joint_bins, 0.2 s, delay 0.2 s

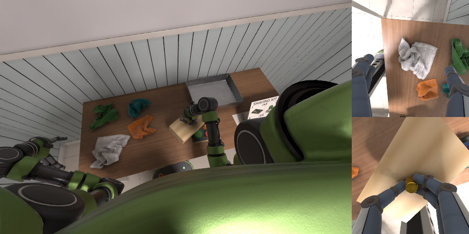R joints 8 -16 128 40 -98 114, 368 -192 192, 0 1 -100, -38 -93 -1, 10, tips 0 -15 144, 12 13 146, -12 11 146. L joints 51 4 126 33 -103 139, 368 489 289, 0 0 -100, 100 -8 0, 126, tips 0 75 145, 12 -74 147, -12 -74 147. Torso joints 801. Base. Camera 90 -18 935, 41 -13 -90, -31 -95 0

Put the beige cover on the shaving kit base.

143 126 129 125 133 131 0 128 128 128 128 128 128 128 128 128 128 128 128 128 128 128 255 128 128 128 128 128 128 128 128 128 128 128 128 128
